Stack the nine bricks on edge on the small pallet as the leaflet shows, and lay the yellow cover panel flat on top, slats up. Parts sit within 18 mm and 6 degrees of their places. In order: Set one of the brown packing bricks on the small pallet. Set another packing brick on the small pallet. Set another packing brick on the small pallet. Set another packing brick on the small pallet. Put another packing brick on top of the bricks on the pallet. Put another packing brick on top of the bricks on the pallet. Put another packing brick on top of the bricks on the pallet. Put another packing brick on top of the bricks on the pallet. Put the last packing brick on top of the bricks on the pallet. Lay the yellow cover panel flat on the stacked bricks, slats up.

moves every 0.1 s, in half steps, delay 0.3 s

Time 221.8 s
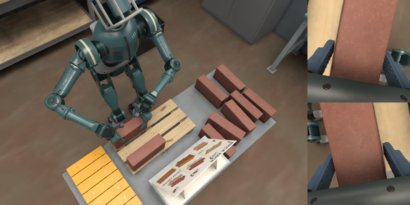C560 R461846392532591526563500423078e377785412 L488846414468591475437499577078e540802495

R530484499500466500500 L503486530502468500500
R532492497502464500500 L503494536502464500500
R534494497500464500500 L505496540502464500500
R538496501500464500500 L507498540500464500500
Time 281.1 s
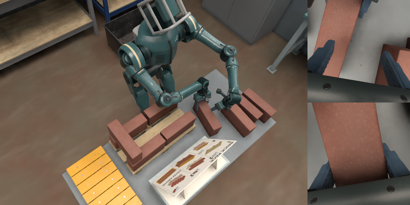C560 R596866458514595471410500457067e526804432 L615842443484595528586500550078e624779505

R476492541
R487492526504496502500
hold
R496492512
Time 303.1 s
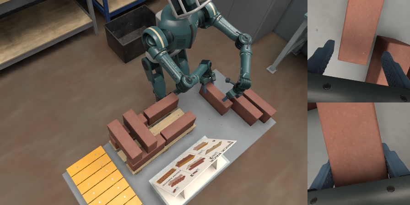C560 R613865493527590466422500438067e556792454 L638842465487598517578500562078e652778530

L498498500
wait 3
L496528502500498500500
L492556502
L492566502
L496556500
L498552500
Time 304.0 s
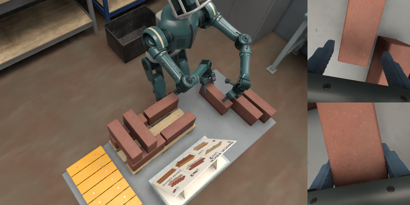C560 R613865493527590466422500438067e556792454 L637848465487598517578500563078e651780530

L498550500
L498546500
L498542502
L500526500
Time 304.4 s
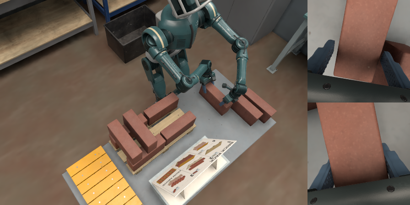C560 R613865493527590466422500438067e556792454 L636858465487598517578500563078e648785529

L500510502
hold
hold
L500498500500498500460
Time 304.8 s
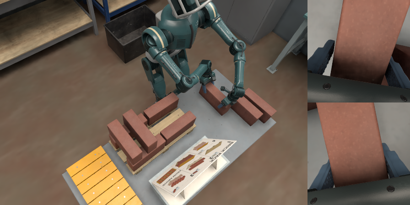C560 R613865493527590466422500438067e556792454 L636865465487598517578500563078e646789528

L500498500500498500460
L500498500500500500460
L498498500500500500460
R496492510 L498498500498500500490
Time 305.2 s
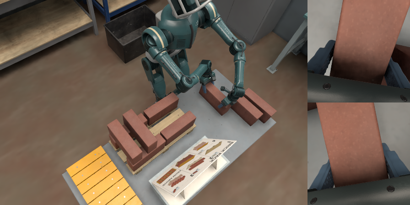C560 R613865493527590466422500438067e556792454 L636865465487598517577500563070e646789528

R498488506 L498492500498500500490
R500482502500500500500 L498482500498500500490
R500468500 L498468500
R500450498 L498450498
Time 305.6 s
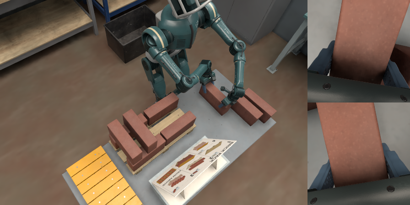C560 R613865493527590466422500438067e556792454 L637865465487598517578499563067e645789527

R500428496 L498426494
R498414492500498498500 L498400492498498500500
R489396482500490498500 L498392488498490500500
R477398469500480500500 L497394484500480500500
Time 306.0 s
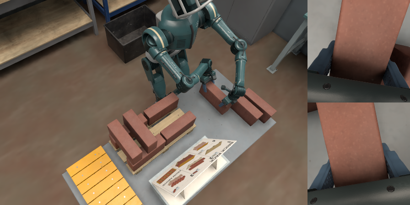C560 R613859493527590466422499437067e556789453 L636859465487598517578499563067e648786528

R469406459502474500500 L495404478500474502500
R470410451500472500500e430436445 L495406474498472500500
R470410451500472500500e426428451 L495406476500472500500
R470410451500472498500 L493406476498472500500
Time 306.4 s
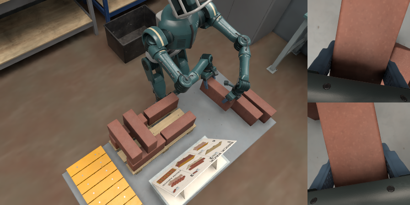C560 R609841486531590470431500428067e548778444 L636841461485598515569499572067e650777528

R470412449500472498500 L493408478498472500500
R472412449498472498500 L493406476498472500500
R474418453498476498500 L493414480498476500500
R477428461498478498500 L493422484498478500500
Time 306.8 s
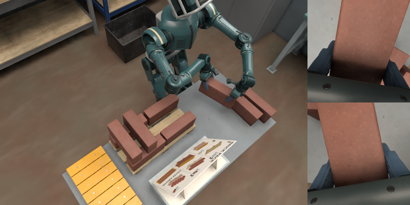C560 R604824475537590478448500415067e531765435 L635825456482598512552499586067e648770525

R481442471500484498500e446476494 L494436488498484500500
R487454479500488500500e462480497 L496450492498488500500
R490470492500494500500e480486499 L498466498
Re490490500
